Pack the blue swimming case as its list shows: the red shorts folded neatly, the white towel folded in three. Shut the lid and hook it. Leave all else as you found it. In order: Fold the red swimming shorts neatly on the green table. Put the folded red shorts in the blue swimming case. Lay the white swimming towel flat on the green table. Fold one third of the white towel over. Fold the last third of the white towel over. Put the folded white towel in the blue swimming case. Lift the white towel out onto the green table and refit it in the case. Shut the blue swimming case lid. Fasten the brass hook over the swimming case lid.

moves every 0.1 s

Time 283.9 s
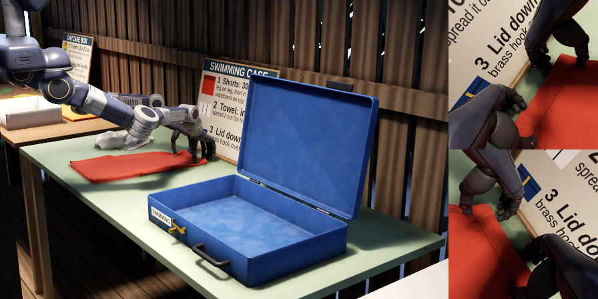C516 R475675814497600495550505587052t515513625i521580625m504580625r487581621l473583610e429614723 L455675842495600499402495483052t515487624i521420625m504420625r487419622l472417610e354617831

R498504500500498500500 L500504497
R498504500 L500503497
R498503500500499500500t500501499 L499503498
R498503499
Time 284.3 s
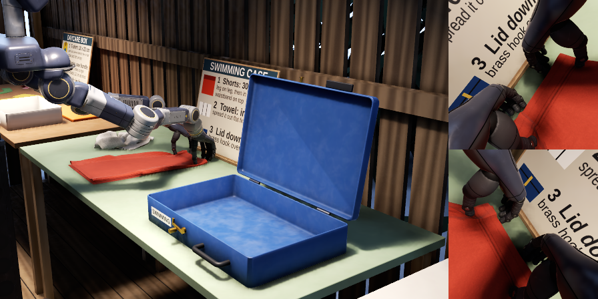C516 R474676814497600495548505588053t515512624i521580625m504580625r487581621l473583610e429614724 L455676841495600499402495483052t514487624i521420625m504420625r487419622l472417610e355617830

R499503499500499500500
Rt501502500
R499503499500500500500
Rt500505500i501497500m500497500r500496500l500498500 Lt501497500i500503500m500503500r500503500l500503500
Rt500511500i500495500m500498500r500494500l500494500 Lt501490499i500504500m500502500r500506500l500506500
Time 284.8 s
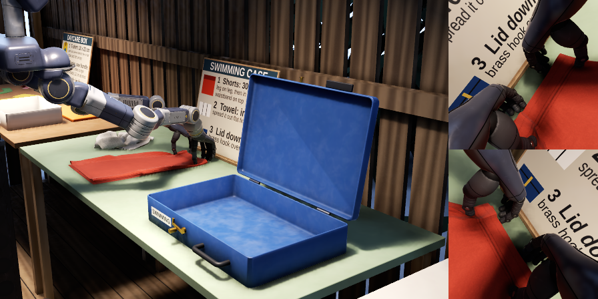C516 R475676814498600496548505588051t515513624i521579625m504579625r487579621l473581610e429615724 L456676841495600499402495483050t514486624i521421625m504421625r488421622l473419610e355617830

R498503499t501522497i500490499m500495499 Lt502480497i500509499m500504499
Rt502530494i500484498m500493499r500496500 L498502499500500501500t503471494i500515498m500506499r500504500l500504500
Rt502527493i500485497m500492498r500496500l500496500 Lt503473493i500515498m500508499r500504500l500504500
R499503499499500500500t502520494i500488498m500491499r500494500l500494500 Lt502479494i500513498m500509499r500506500l500506500
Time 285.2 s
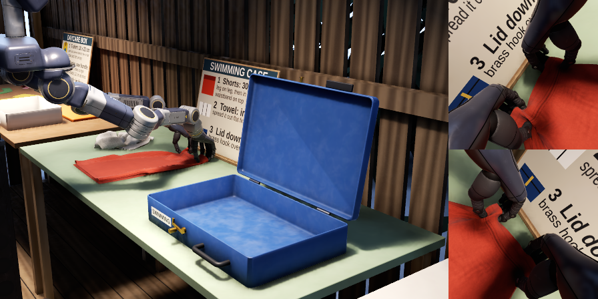C516 R474676814497600495547505588013t516540619i521565623m504571623r487573621l473575610e429615724 L455677841494600499402494483015t517461620i521434624m504428624r488427622l472425610e355617829

Ri499490498m500492499r500493500l500492500 Li500510498m500508499r500507500l500507500
Rt501506499m500494500r500493500l500493500 Lt500494499m500506500r500507500l500507500
Rt500506499i500492499m500495500r500494500l500494500 L498501500500500501500t500496500m500505500r500507499l500506500
R499502497499500501500t500505499m500496500r500495500l500495500 Lt500497500i499505499l500505500
